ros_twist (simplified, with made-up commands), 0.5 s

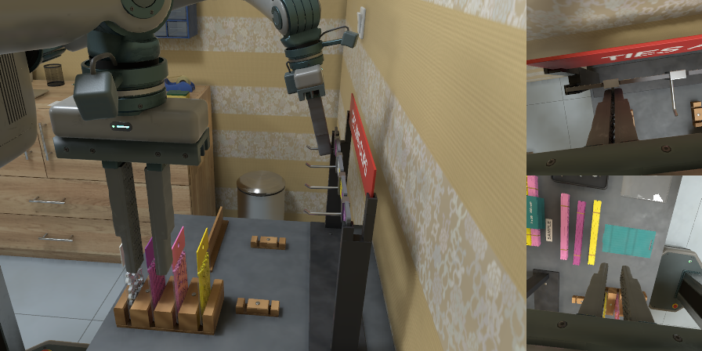R 526 -347 268, 0 0 -100, -100 0 0, 20. L 717 111 221, 26 0 -97, 1 -100 0, 3. Base. Camera 683 -710 540, -10 90 -42, 99 11 1

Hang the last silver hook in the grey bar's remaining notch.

right_twist: {linear: {x: 0.000, y: 0.000, z: 0.000}, angular: {x: 0.00, y: 0.00, z: 0.00}}
right_gripper: {position: 0.020}
left_twist: {linear: {x: 0.001, y: 0.000, z: -0.001}, angular: {x: 0.00, y: 0.00, z: 0.00}}
left_gripper: {position: 0.024}
cmd_vel: {linear: {x: 0.000, y: 0.000}, angular: {z: 0.000}}
